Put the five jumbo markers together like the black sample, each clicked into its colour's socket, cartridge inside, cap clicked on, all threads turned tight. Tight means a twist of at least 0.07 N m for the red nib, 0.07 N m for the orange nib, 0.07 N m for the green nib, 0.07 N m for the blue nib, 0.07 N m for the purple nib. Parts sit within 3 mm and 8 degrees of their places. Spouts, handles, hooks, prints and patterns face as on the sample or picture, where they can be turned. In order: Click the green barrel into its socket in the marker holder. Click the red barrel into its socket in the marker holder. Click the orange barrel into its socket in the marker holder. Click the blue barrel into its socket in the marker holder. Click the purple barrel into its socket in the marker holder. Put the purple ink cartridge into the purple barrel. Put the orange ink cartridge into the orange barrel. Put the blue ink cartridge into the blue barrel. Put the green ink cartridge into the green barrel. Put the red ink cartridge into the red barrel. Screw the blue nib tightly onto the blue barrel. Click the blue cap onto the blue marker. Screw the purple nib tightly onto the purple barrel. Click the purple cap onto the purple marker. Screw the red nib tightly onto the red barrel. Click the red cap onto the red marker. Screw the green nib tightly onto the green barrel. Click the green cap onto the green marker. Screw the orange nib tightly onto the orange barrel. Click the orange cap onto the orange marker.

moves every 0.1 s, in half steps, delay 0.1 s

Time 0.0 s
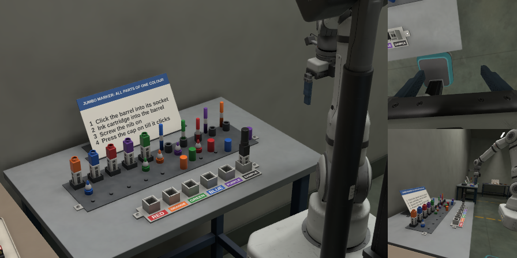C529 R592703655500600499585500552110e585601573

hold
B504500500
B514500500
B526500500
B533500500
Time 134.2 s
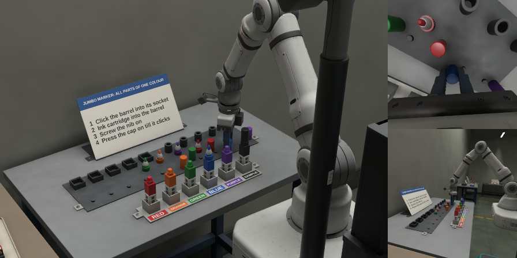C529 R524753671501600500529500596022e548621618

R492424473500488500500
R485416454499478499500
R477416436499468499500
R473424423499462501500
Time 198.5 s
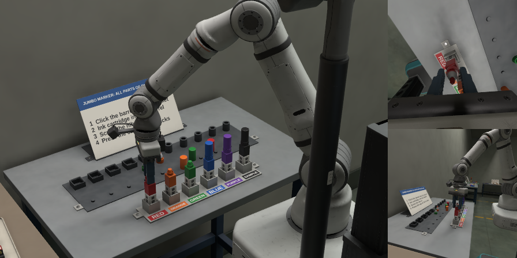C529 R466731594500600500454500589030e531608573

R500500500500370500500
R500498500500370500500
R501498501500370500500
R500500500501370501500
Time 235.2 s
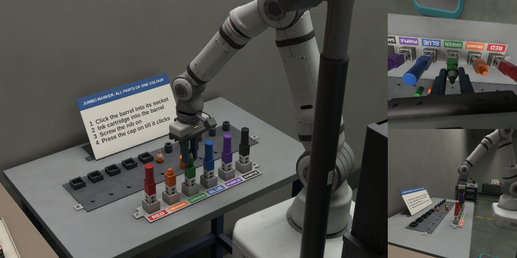C529 R494730613500600500429501429023e546603578

R500506500
hold
hold
R500504500500546500500
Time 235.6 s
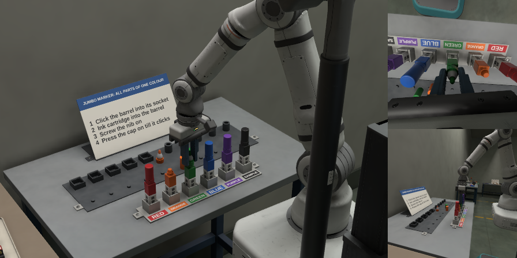C529 R494731613500600500429500429023e546603578

R500504500500594500500
R500504500500620500500
R500504500500622500500
R500504500499624501500
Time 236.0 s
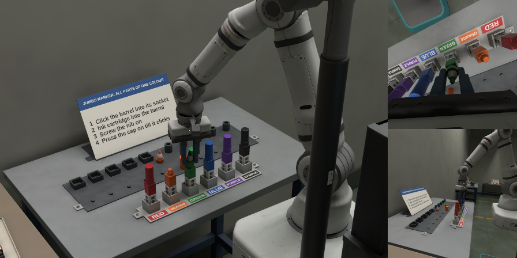C529 R494731613501600500402501482023e546603578

R500504500499624501500
R500504500499624501500
R499504501500624500500
R497504500500624500500
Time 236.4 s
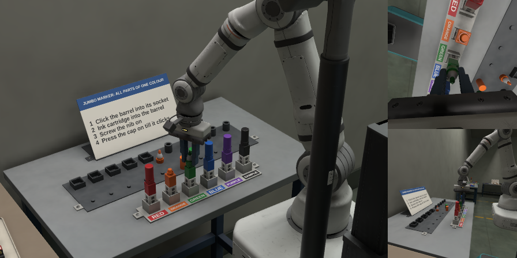C529 R494731613501600500421501562023e546603578

R497504500500622500500
R499504501500622503500
R499504501500624503500
R499504501501624501500
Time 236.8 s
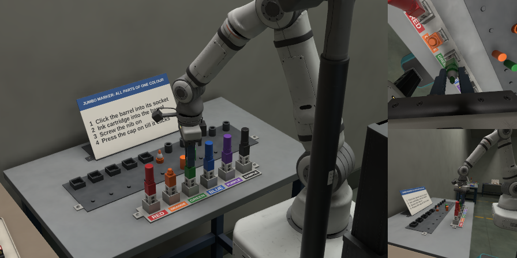C529 R494731613500600500504500600023e546603578

R499504501500624500500
R499504501500624500500
R499504501500624500500
R499504501500622500500
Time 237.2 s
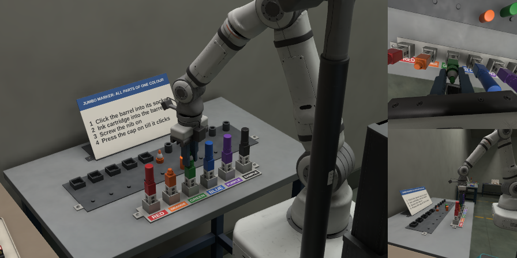C529 R494731613501600500570500571023e546603578

R499504501501622501500
R499504501501624501500
R499504501501624501500
R499504501499624501500
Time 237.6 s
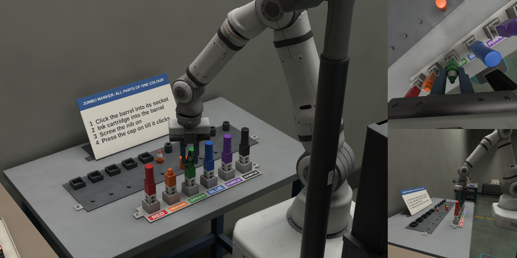C529 R494731613501600500600499495023e546603578

R499504501500624503500
R499504501500624503500
R500504500501622501500
R500504500500624500500
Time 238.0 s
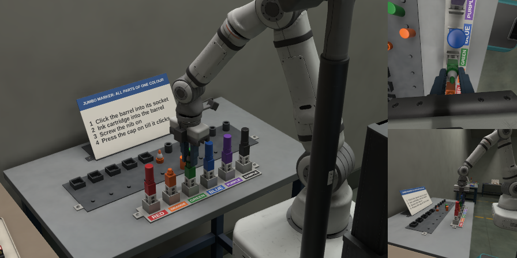C529 R494731613501600500563499422023e546603578

R500504500500624500500
R499504501501624501500
R500504500501616501500
R500504500501576501500
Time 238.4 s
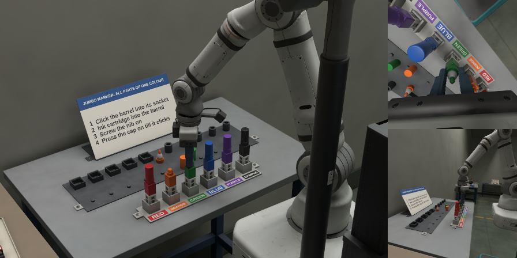C529 R494731613501600500475500403023e546603578

R500504500500532500500
hold
R500504500500502500500
hold
hold
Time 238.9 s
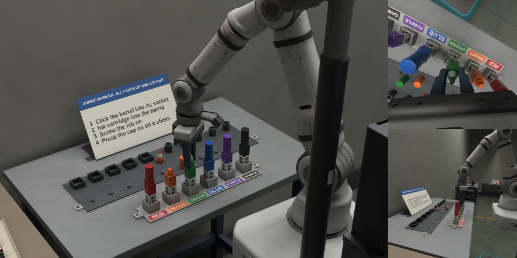C529 R494731613501600500461500408023e546603578

R500500500
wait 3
R500500500500500500510
R500500500500500500507
hold
hold
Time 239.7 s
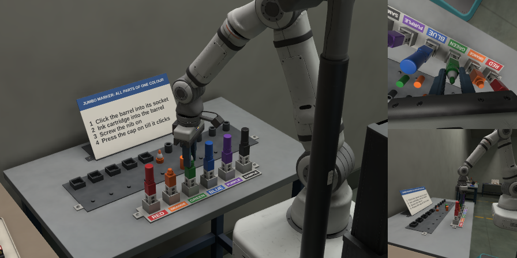C529 R494731613501600500461500408030e546603578

R500500500500482500500
R500498500500436500500
R500498500500394500500
R500498500500374500500
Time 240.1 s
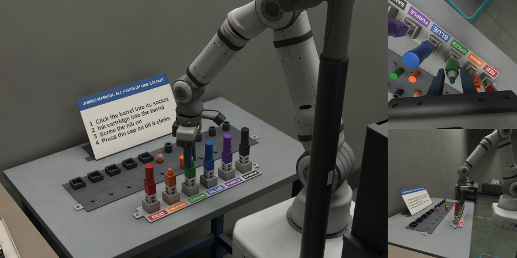C529 R494731613501600500498500400030e546603578

R500500500500370500500
R500500500500368500500
R500500500500370500500
R500500500500370500500
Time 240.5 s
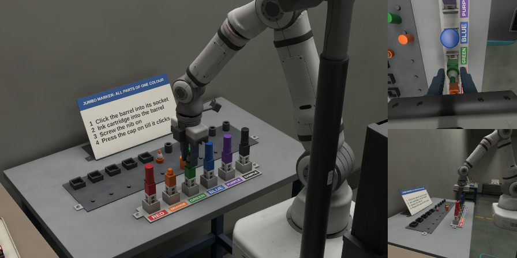C529 R494731613500600500570500428030e546603578

R500500500500370500500
R500500500500370500500
R500500500500370500500
R500500500501370499500
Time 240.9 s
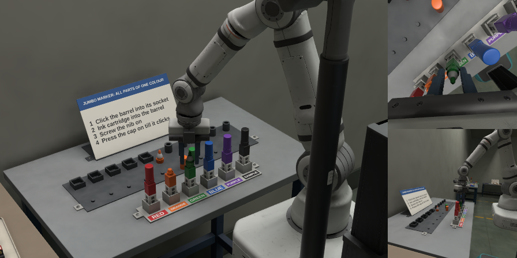C529 R494731613500600500598500521030e546603578

R500500500501370499500
R500500500500370500500
R501500501500370500500
R501500501500370500500
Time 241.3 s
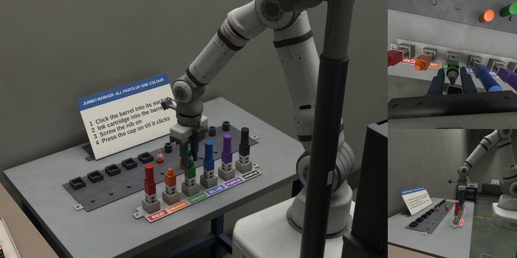C529 R494731613500600500545500589030e546603578

R500500500500370500500
R500500500500370500500
R500500500500370500500
R500498500501370499500
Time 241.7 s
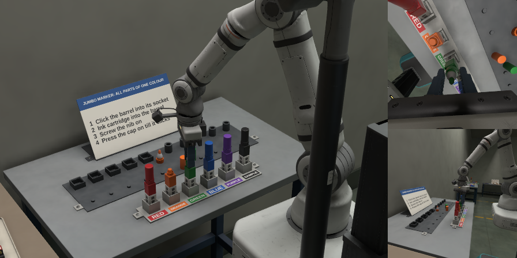C529 R494731613500600500458501591030e546603578

R500498500501370499500
R500500500500368500500
R501500499500388500486
R500500500500434500500
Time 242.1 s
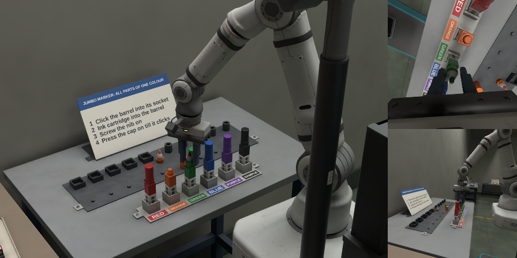C529 R494731613501600500404501527030e546603578

hold
hold
R500500500500520500500
R500500500501564501500
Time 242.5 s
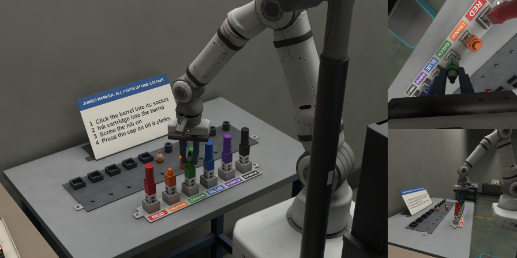C529 R494731613501600500402501517023e546603578

R500502500501606501504
R500502500499626501500
R500502500499630501500
R499502501500630500500
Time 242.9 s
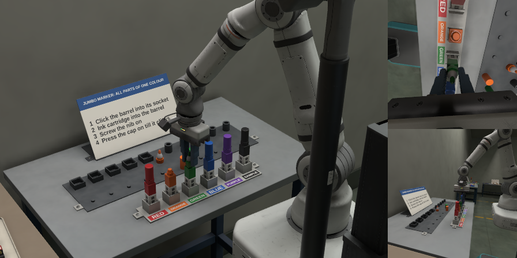C529 R494731613501600500446501584023e546603578

R499502501500630500500
R499502501500630500500
R499502501501632501500
R499502501501632501500
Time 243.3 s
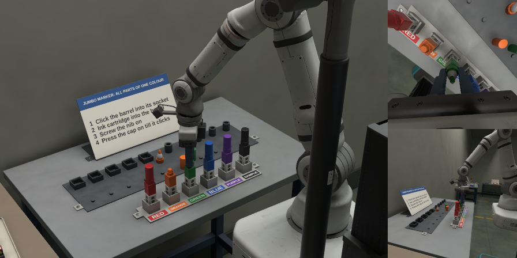C529 R494731613501600500521500598023e546603578

R499502501501630501500
R499502501500630500500
R499502501500630500500
R500502500500630503500
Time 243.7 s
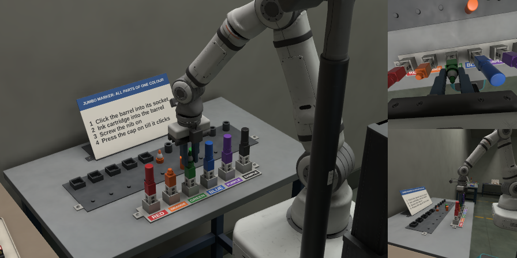C529 R494731613501600500594499534023e545603578

R500502500500630503500
R499502501500630503500
R499502501500630500500
R499502501501630501500
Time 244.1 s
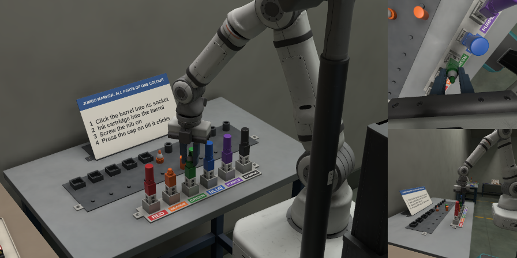C529 R494731613501600500590499457023e546603578

R499502501501630501500
R499502501501630501500
R499502501501632501500
R499502501501632501500
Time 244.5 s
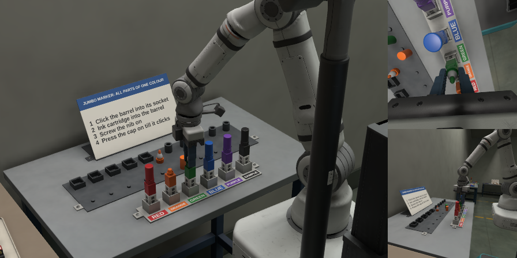C529 R494731613501600499523499403023e545604578

R499502501501612501500
R499502501501566501500
hold
R500502500
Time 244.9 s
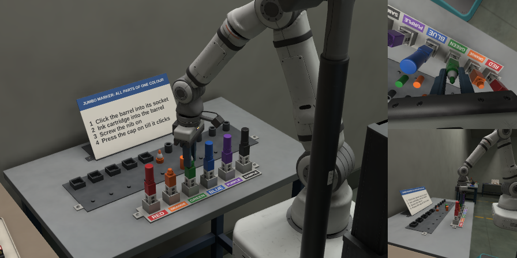C529 R494732613501600500461500408023e545603578

hold
R500502500500498500510
R500502500500498500507
hold
hold
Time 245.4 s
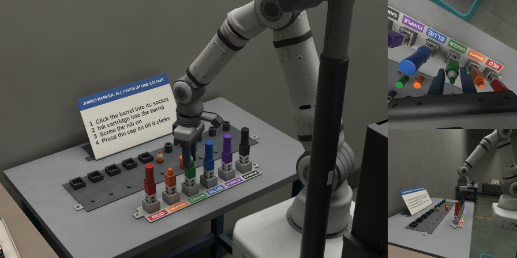C529 R494732613500600500461500408033e545604578

R500500500500496500500
R500498500500460500500
R500498500501412499500
R500498500503380500500
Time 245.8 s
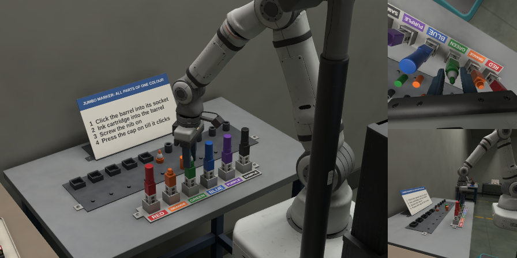C529 R494732613500600500470500405030e545604578

R500498500500372500500
R500498500500370500500
R500500500500370500500
R500500500500370500500
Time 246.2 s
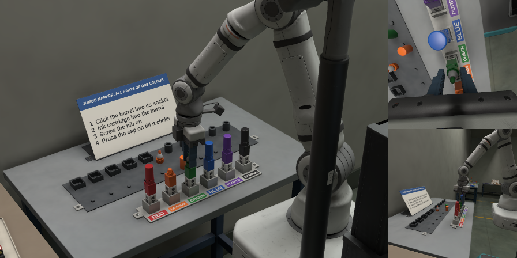C529 R494731613500600500561500421030e546603578

R500500500500370500500
R500500500500370500500
R501500499501370499500
R501500499501370499500
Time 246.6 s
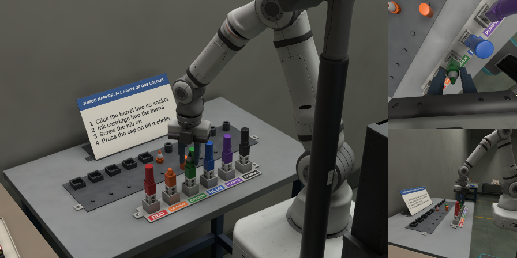C529 R494731613500600500600500498030e546603578

R500500500500370500500
R500500500500370500500
R500500500500370500500
R500500500501370499500
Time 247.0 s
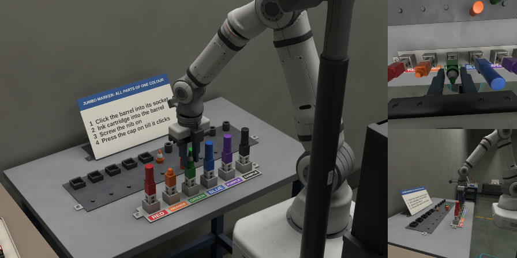C529 R494732613500600500564500577030e546603578

R500500500501370499500
R500500500501370499500
R500500500500370500500
R500498500500370500500
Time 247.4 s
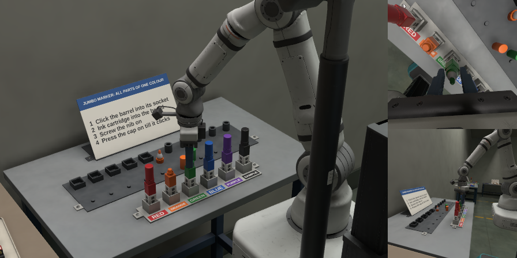C529 R494732613501600500480500598030e546603578

R500498500500370500500
R500500500501370499500
R500500500500372500486
R500500500500410500500
